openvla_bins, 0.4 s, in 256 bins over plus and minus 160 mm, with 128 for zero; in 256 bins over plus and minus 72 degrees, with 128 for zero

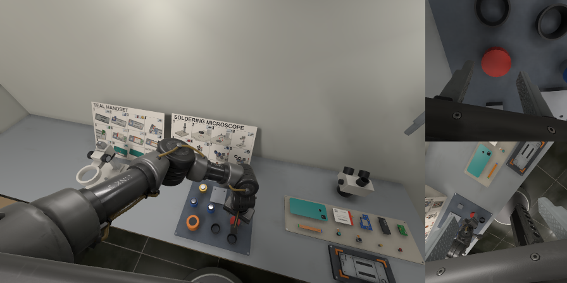R 447 11 330, 0 66 75, 55 62 -56, 110. L 100 326 749, 0 66 75, -85 -40 35, 59. Base. Head 7 48. Camera 1626, 0 -66 -75

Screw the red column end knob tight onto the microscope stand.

128 128 128 128 128 128 255 126 145 142 128 129 129 138 128 128 128 128 128
